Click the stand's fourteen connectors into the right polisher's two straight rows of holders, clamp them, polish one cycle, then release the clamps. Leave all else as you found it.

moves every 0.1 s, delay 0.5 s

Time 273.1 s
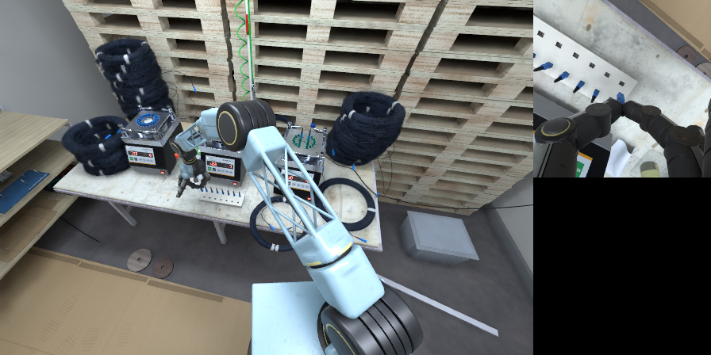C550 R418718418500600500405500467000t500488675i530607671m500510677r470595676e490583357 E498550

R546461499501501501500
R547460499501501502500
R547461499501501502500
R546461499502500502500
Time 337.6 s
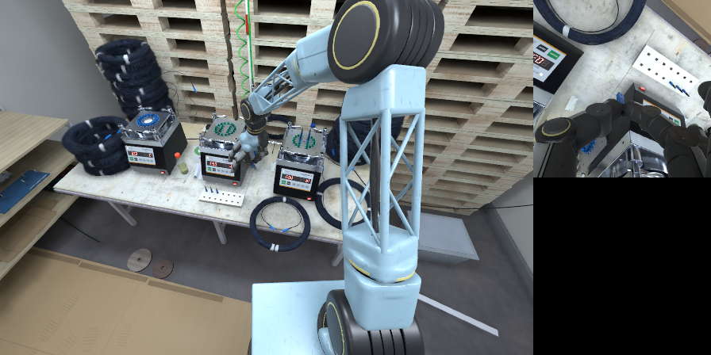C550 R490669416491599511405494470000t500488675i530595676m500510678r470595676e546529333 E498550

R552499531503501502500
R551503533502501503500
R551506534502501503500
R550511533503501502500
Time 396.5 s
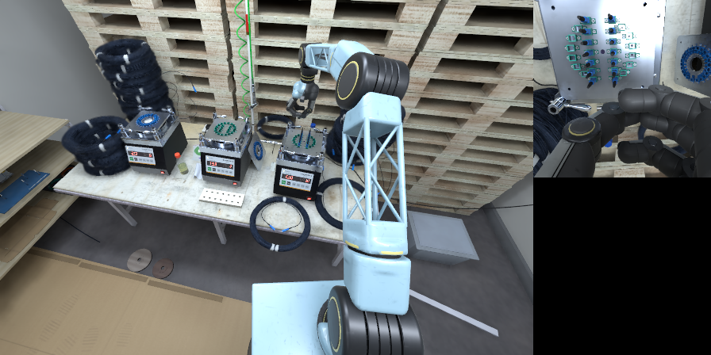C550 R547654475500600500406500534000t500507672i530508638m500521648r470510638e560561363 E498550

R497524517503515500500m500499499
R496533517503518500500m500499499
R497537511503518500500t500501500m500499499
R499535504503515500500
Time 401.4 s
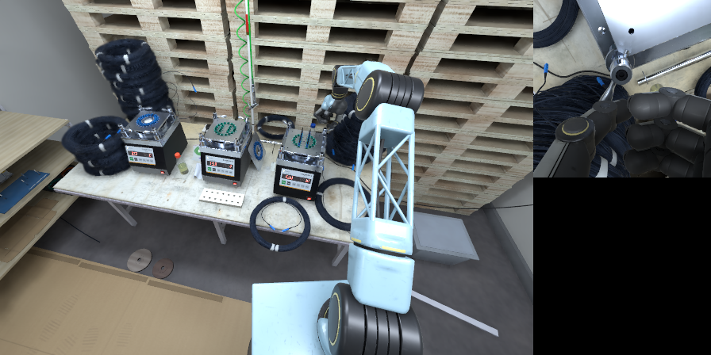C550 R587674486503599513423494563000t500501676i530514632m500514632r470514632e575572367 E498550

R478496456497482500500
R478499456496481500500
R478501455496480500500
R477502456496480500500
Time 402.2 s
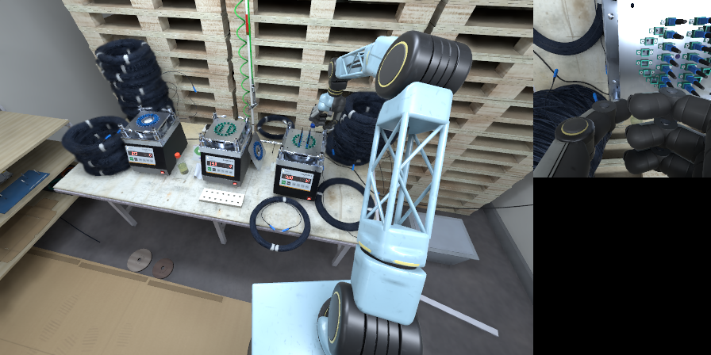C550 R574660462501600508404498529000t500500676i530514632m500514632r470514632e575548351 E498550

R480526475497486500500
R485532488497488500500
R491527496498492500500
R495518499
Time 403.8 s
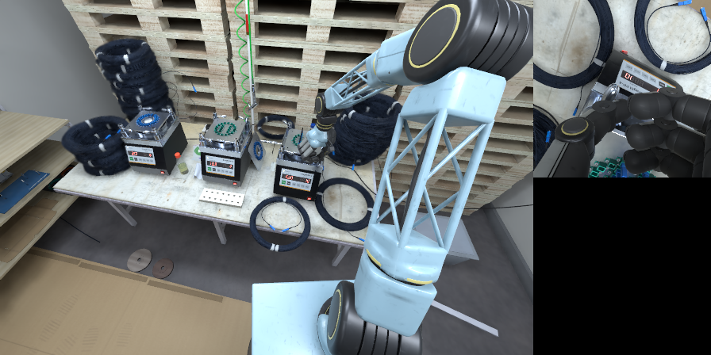C550 R561674420500600501402500482000t500500676i530514632m500514632r470514632e575532334 E498550

R470500522
R461500529
R456499532
R455500535
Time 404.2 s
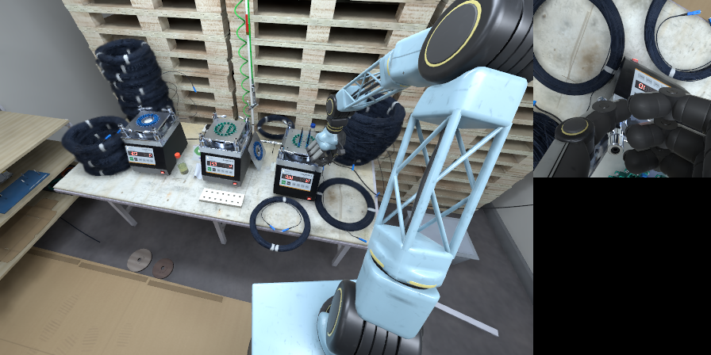C550 R569674418499600500402500482000t500500676i530514632m500514632r470514632e578530330 E498550

R455501531
R457500526
R466500519
R477501511
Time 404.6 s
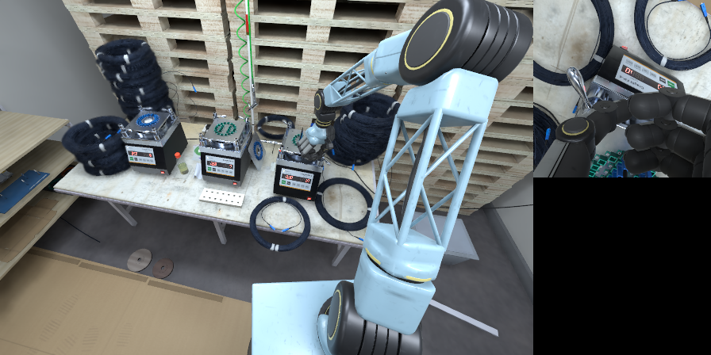C550 R557674427500600500402500482000t500501676i530514632m500514632r470514632e575534336 E498550

R487501497
R491501485
R489502478
R484504476
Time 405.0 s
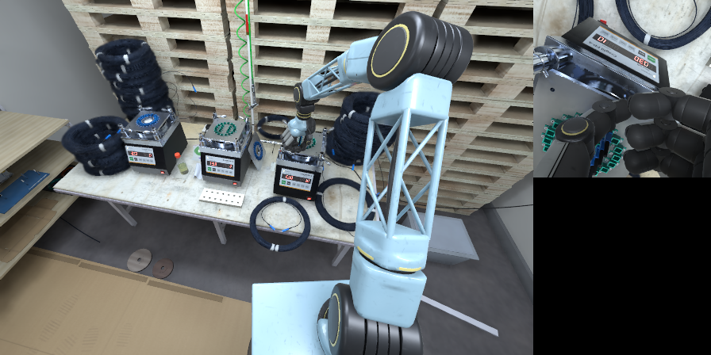C550 R539673439500600500402500482000t500500676i530514632m500514632r470514632e566541345 E498550

R478503481
R473503486
R471501494
R471501499t500501500
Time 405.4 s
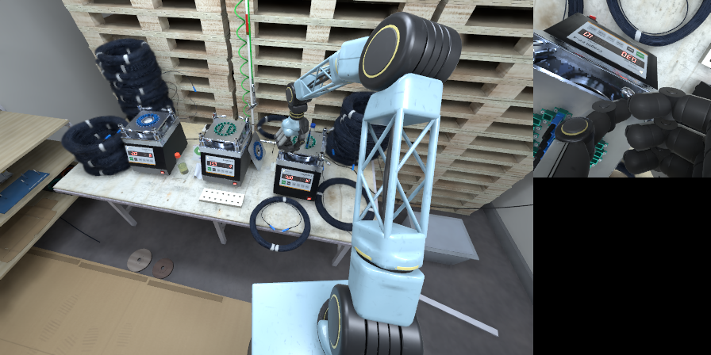C550 R534674437500600500402500482000t500500676i530514632m500514632r470514632e563541346 E498550

R475501505
R481501508
R490501506
hold
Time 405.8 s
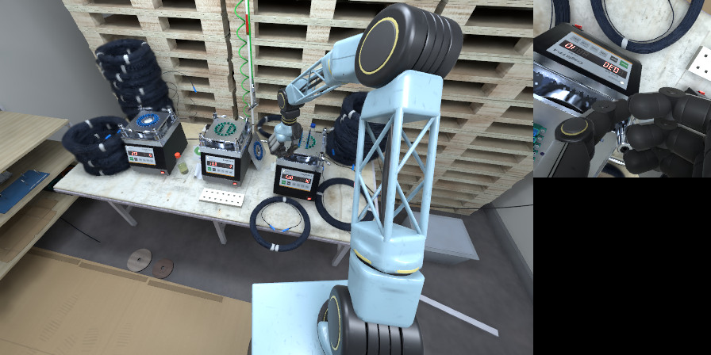C550 R524674430500600500402500482000t500500676i530514632m500514632r470514632e559537343 E498550

R500501500
hold
hold
hold
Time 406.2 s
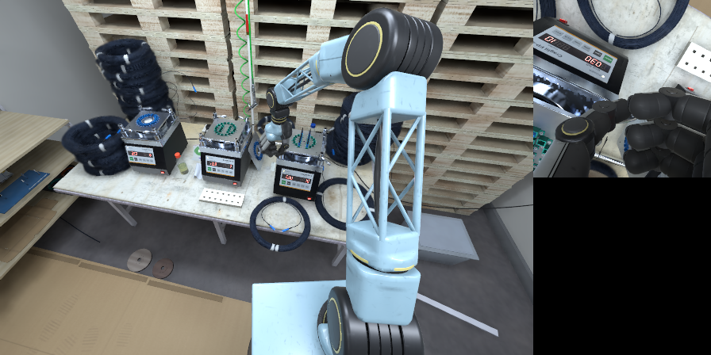C550 R515674432500600500402500482000t500500676i530514632m500514632r470514632e554539345 E498550

R501502494502500499500
R502503488504501499500
R502505480508502499500
R503507474511504499500
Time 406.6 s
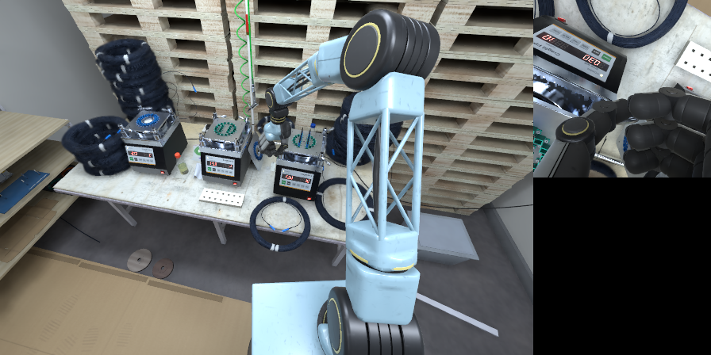C550 R515674432500600500402500482000t500500676i530514632m500514632r470514632e554540346 E498550

R504511469514505498500
R505513469515505498500
R505513476513504498500
R505512484510503498500e480489482
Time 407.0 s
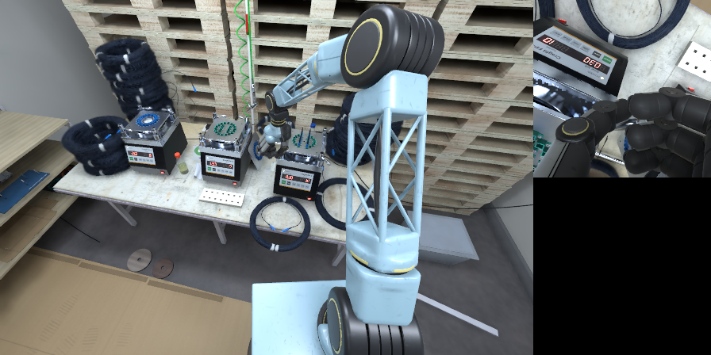C550 R515675429501600504401501483000t500500676i530514632m500514632r470514632e553538344 E498550

R504512490508502498500e480493487
R503512490508502499500e474495488
R502511491507502499500e469496487
R502510493506502499500e469499489
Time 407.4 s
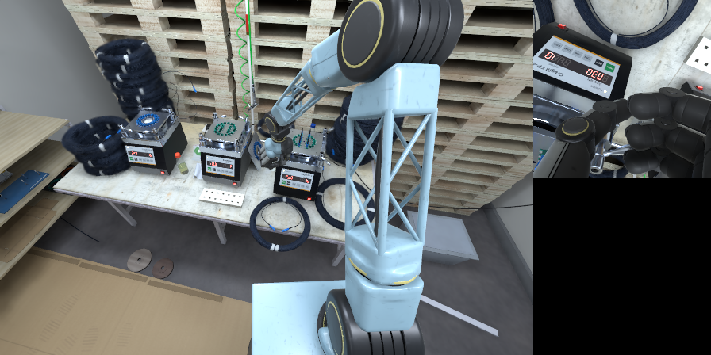C550 R517679418503597522401506490000t500500676i530514632m500514632r470514632e547529332 E498550

R502510497505502499500e472501491
R502509498505501499500
R502510498505501499500
R502509498505501499500
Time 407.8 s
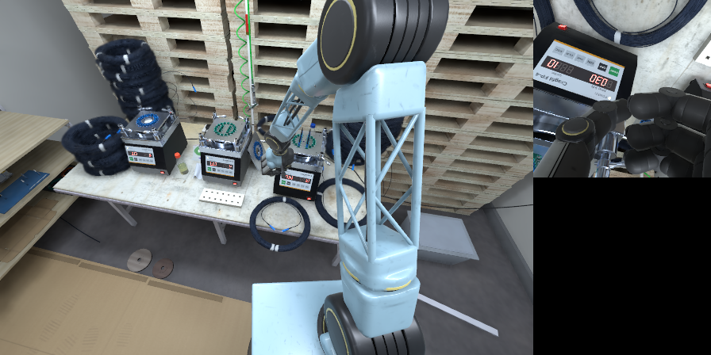C550 R518683414505595532401508494000t500500676i530514632m500514632r470514632e537526327 E498550

R502510498504502499500
R502510498504502499500
R502509498505502499500
R501511499505501498500
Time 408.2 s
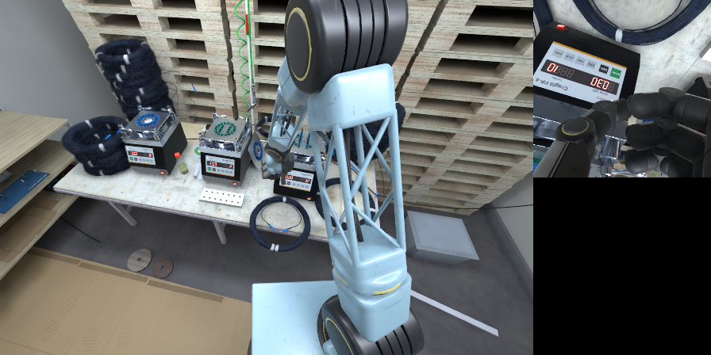C550 R519687412507592539400509497000t500500676i530514632m500514632r470514632e525527324 E498550

R502512500506502498500
R503514501507502499500
R503513501507502499500e450528488
R502513501507502499500e457528491
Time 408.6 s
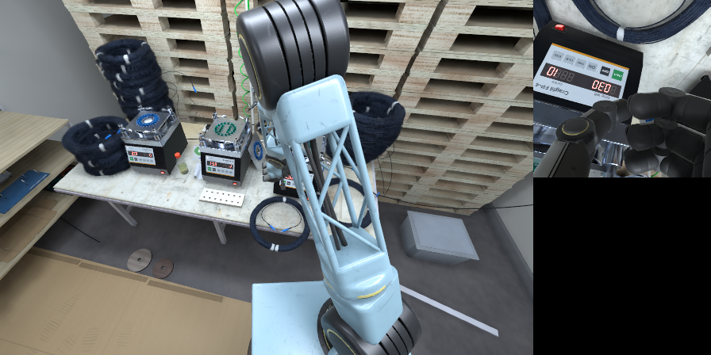C550 R520690412508589544400510500000t500500676i530514632m500514632r470514632e510530322 E498550

R504515503508503498500e458531492
R504520505509503498500e454541494
R504524506511503498500e453548496
R504526508512503498500e454553497
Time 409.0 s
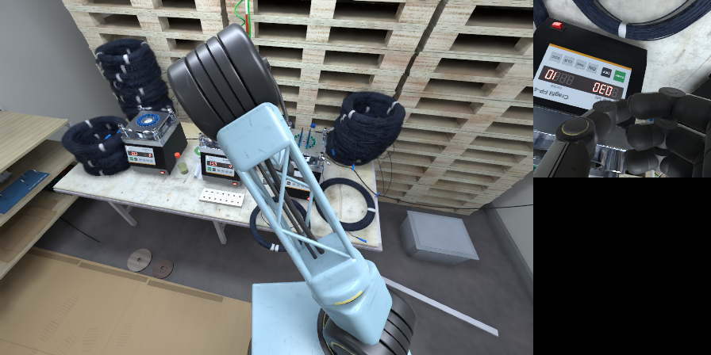C550 R521695412510586551401511503000t500500676i530514632m500514632r470514632e489539318 E498550

R505525509512503498500e455557495
R504520508509502499500e466548495
R503515506505501499500e481530498
R502509504e493512500
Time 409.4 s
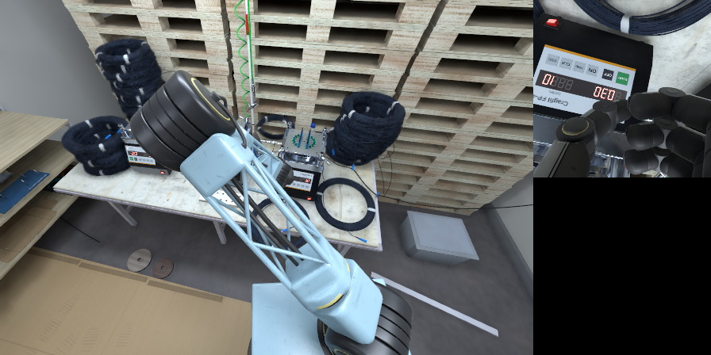C550 R522701414514579559401512508000t500500676i530514632m500514632r470514632e472553316 E498550

hold
hold
hold
R501501500
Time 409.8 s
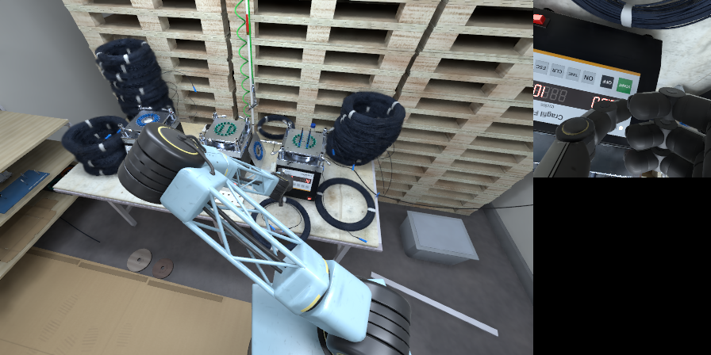C550 R524708418518570569402512513000t500500676i530514632m500514632r470514632e456574316 E498550

hold
hold
R500505499
R499510499
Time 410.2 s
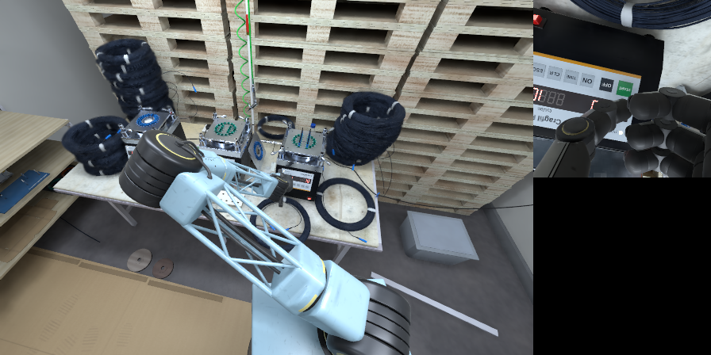C550 R524710418518570569402513513000t500500676i530514632m500514632r470514632e454579316 E498550

R499516500
R500519502
R501516503
R501509505
R502504505
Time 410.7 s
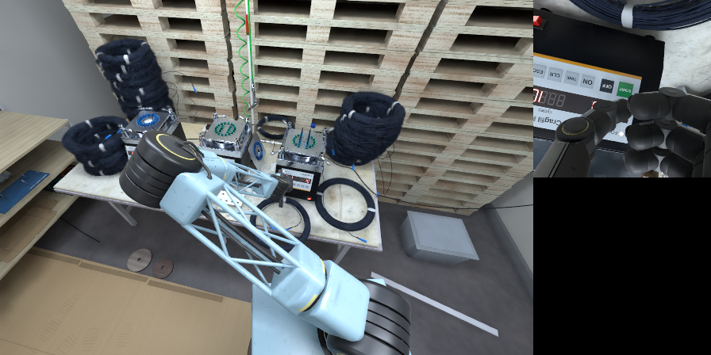C550 R524711418518570569402513513000t500500676i530514632m500514632r470514632e453579316 E498550

R502504506
R501503505
R500503504t500499500
hold
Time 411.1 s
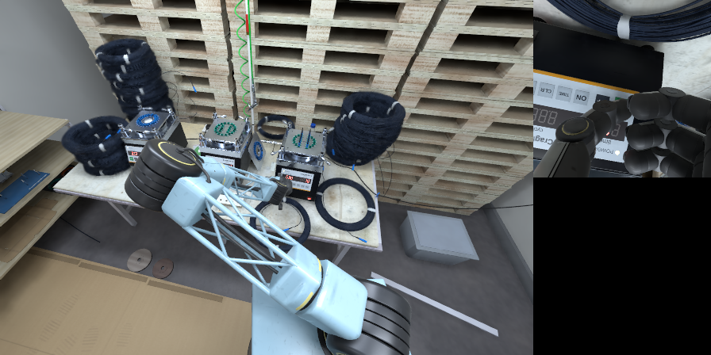C550 R524717419518570569402513513000t500500676i530514632m500514632r470514632e452585318 E498550

R500502503t500498501
R498499497
R497493491
R496475484
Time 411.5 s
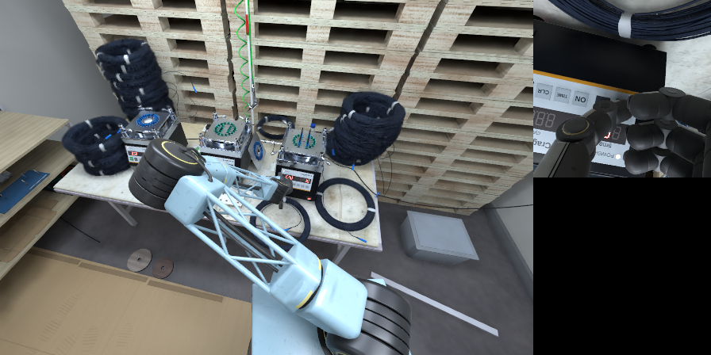C550 R525718421518570569402513513000t500501675i530514632m500514632r470514632e452587320 E498550

R495457481
R497448487
R500454495500501500500
R501472501
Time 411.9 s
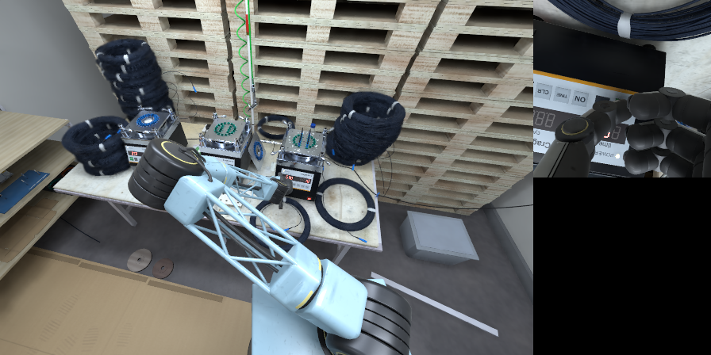C550 R525718420518570569402513513000t500501675i530514632m500514632r470514632e452586320 E498550

hold
hold
hold
hold
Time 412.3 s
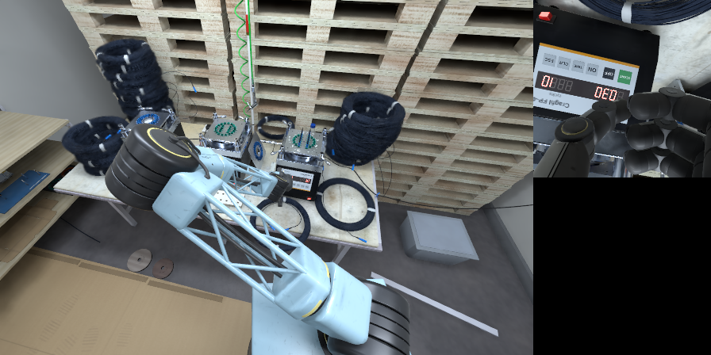C550 R523701414518570569402513513000t500500676i530514632m500514632r470514632e455571311 E498550

hold
hold
hold
hold
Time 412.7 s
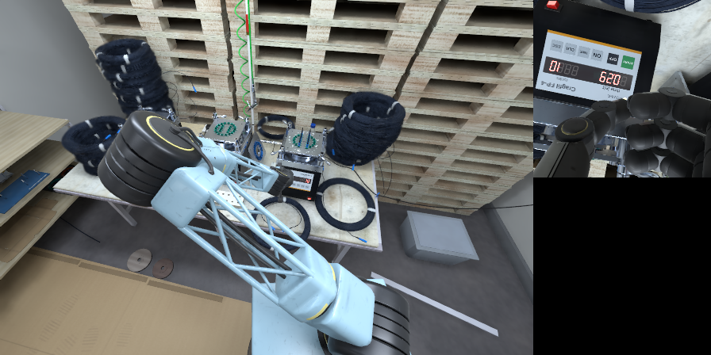C550 R523696414519570569402513514000t500500676i530514632m500514632r470514632e458563307 E498550

hold
hold
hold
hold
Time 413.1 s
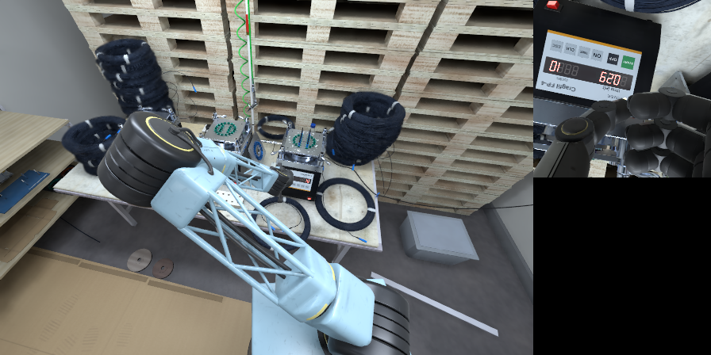C550 R523696414519570569402513514000t500500676i530514632m500514632r470514632e458564307 E498550

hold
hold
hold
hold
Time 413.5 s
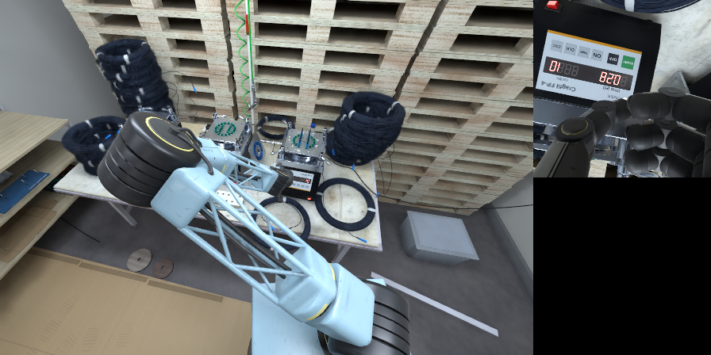C550 R523696414519570569402513514000t500500676i530514632m500514632r470514632e458564307 E498550

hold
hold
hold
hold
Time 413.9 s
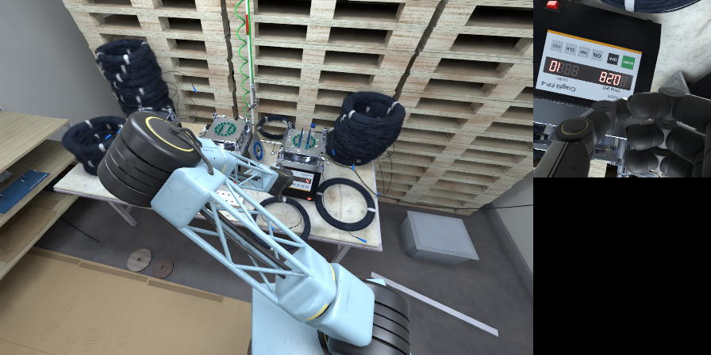C550 R523696414519570569402513514000t500500676i530514632m500514632r470514632e458564307 E498550

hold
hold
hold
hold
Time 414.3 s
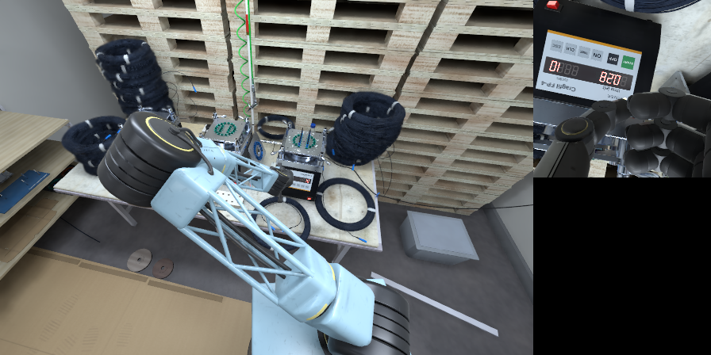C550 R523696414519570569402513514000t500500676i530514632m500514632r470514632e458564307 E498550

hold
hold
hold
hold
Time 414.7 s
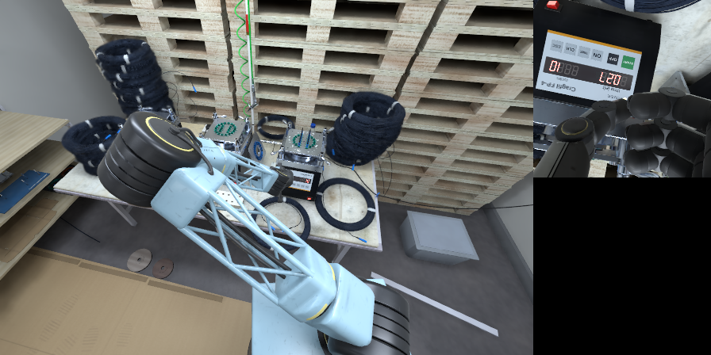C550 R523696414519570569402513514000t500500676i530514632m500514632r470514632e458564307 E498550

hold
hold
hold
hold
